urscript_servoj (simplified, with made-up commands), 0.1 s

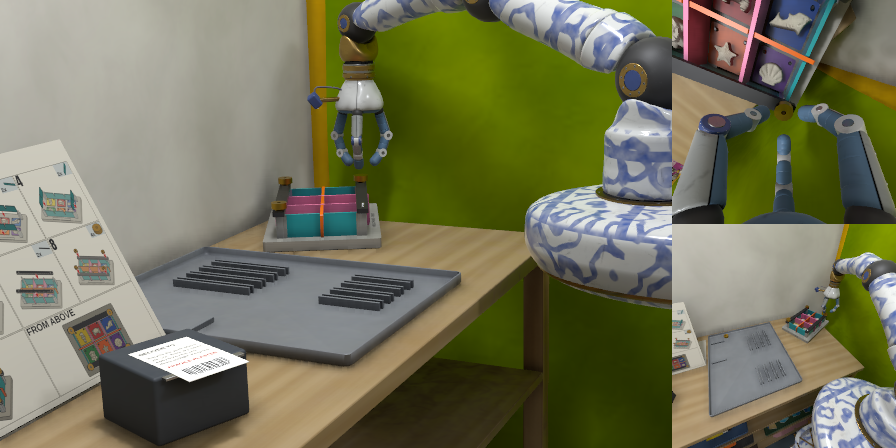R joints 25 64 5 43 -3 75 49, 641 -254 910, 0 3 -100, 32 -95 -3, 38, tips 0 -27 147, 23 14 147, -23 13 147. Torso joints 537. Base. Camera -255 1605 1286, 44 -87 -24, -89 -45 -4
servoj([0.4437, 1.1106, 0.0889, 0.7463, -0.0573, 1.3008, 0.8521])
rq_move(187)
set_thumb([0.000, -0.027, 0.147])
set_index([0.023, 0.014, 0.147])
set_middle([-0.023, 0.013, 0.147])
set_torso([0.537])
set_base([0.000, 0.000, 0.0000])

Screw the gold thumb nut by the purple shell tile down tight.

servoj([0.4427, 1.1287, 0.0870, 0.7573, -0.0567, 1.2720, 0.8522])
rq_move(190)
set_index([0.022, 0.013, 0.147])
set_base([0.000, 0.000, -0.0001])
